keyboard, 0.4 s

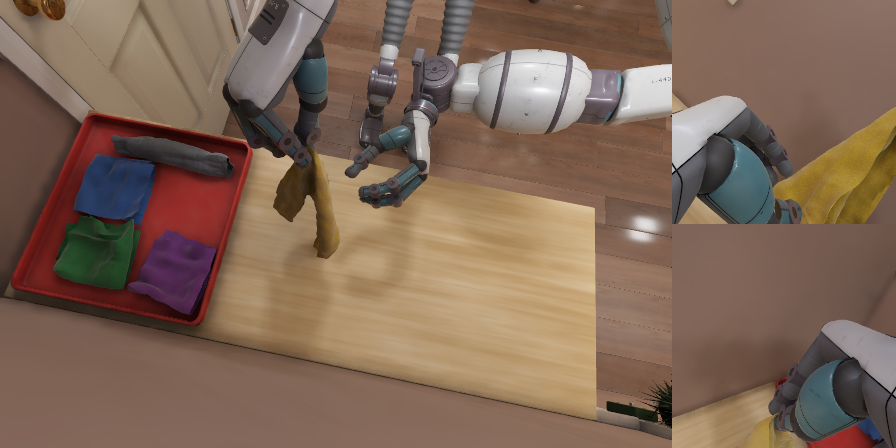R -30 393 212, 18 94 -28, -83 0 -55, 0, tips 18 52 153, 30 61 154, 4 61 155. L 66 604 264, -87 16 -47, -45 17 88, 28, tips 21 -33 153, 29 -82 155, 6 -82 154. Base. Camera 765, 3 96 29, 100 -3 0

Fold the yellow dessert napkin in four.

L> a19 f3 w9 k1 q9 x1
